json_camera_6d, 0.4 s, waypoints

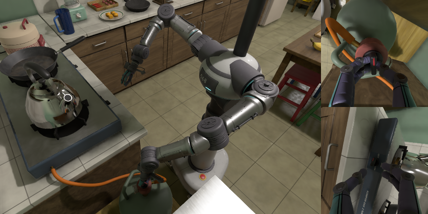R -169 -113 943, -44 90 -7, -15 -16 -98, 22, tips 0 -17 96, 8 16 97, -8 16 97. L -65 295 772, -17 72 67, -55 50 -67, 3, tips 0 6 95, 8 -9 97, -8 -8 96. Camera 1527, 1 -69 -73
{"right": {"position": [-0.169, -0.113, 0.943], "rotation": [0.885, 0.417, -0.206, -0.154, -0.155, -0.976], "gripper": 0.022, "thumb": [0.000, -0.017, 0.096], "index": [0.008, 0.016, 0.097], "middle": [-0.008, 0.016, 0.097]}, "left": {"position": [-0.065, 0.295, 0.772], "rotation": [0.821, 0.479, -0.312, -0.546, 0.496, -0.675], "gripper": 0.003, "thumb": [0.000, 0.006, 0.095], "index": [0.008, -0.009, 0.097], "middle": [-0.008, -0.008, 0.096]}}

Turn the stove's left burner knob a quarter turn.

{"right": {"position": [-0.188, -0.087, 0.953], "rotation": [0.790, 0.468, -0.397, -0.207, -0.405, -0.891], "gripper": 0.022, "thumb": [0.000, -0.017, 0.096], "index": [0.008, 0.016, 0.097], "middle": [-0.008, 0.016, 0.097]}, "left": {"position": [-0.065, 0.295, 0.771], "rotation": [0.314, 0.679, -0.664, -0.935, 0.099, -0.341], "gripper": 0.000, "thumb": [0.000, -0.024, 0.065], "index": [0.008, 0.021, 0.076], "middle": [-0.008, 0.020, 0.076]}}
